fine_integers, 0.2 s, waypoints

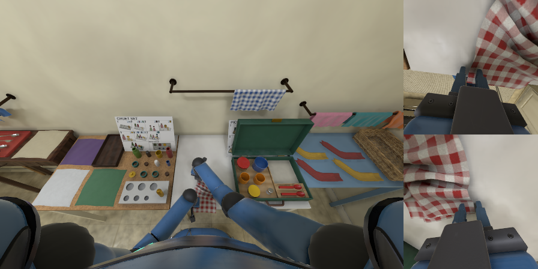R 508 21 16, 0 1 -100, 27 96 1, 26. L 329 60 14, 0 0 -100, -4 -100 0, 26. Base. Head 0 50. Camera 152 0 962, 62 0 -78, 0 -100 0
50753,2085,1567,-4270,-31123,-97,2567,32860,5978,1440,31405,-607,2,2578,0,0,0,17,8736

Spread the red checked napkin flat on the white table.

50798,2207,1566,-4277,-31164,-77,2567,32861,5990,1433,31416,-609,24,2578,-1,7,1,-6,8737
